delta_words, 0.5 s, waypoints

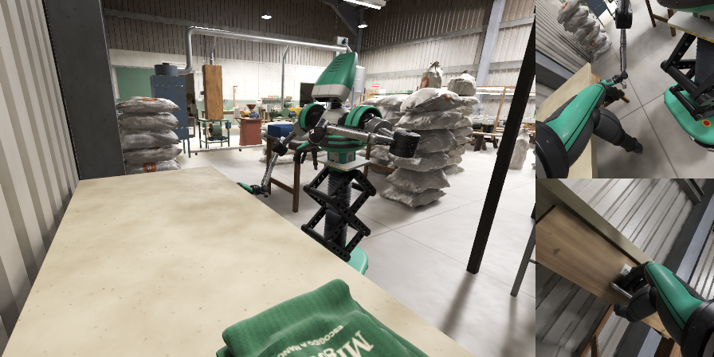R -209 559 1474, -78 46 -43, -40 -89 -23, 35, tips 15 20 124, 20 70 123, 4 70 123, -12 73 121, -27 76 109. L 201 305 1245, 3 100 5, 48 3 -88, 96, tips 15 12 123, 21 -106 124, 4 -106 125, -13 -107 122, -28 -104 102. Base. Camera 1268, 0 29 96, 100 -1 0

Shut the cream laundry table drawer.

R right 1 up 2 tipaway 0 open 16t500500500i500517502m500516504r499501500l500500500 L right 0t500501501i500500501m500500500r500500500l500500501 B500500500
